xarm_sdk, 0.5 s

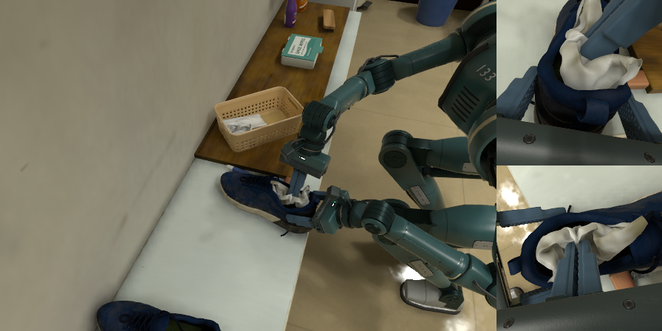R 456 231 96, 10 36 -93, 96 -26 1, 2. L 435 242 54, 85 -24 -46, -26 -96 1, 80. Camera 389 842 842, 20 -65 -73, -95 -30 0
right.set_servo_cartesian([456.2, 231.3, 95.7, 179.7, -22.1, 74.8])
right.set_gripper_position(15)
left.set_servo_cartesian([435.0, 242.1, 53.8, 179.0, -62.3, -14.3])
left.set_gripper_position(620)

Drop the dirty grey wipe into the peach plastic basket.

right.set_servo_cartesian([452.8, 217.1, 180.3, 179.7, -22.1, 74.8])
right.set_gripper_position(23)
left.set_servo_cartesian([435.0, 242.2, 53.8, 179.0, -62.3, -14.5])
left.set_gripper_position(544)
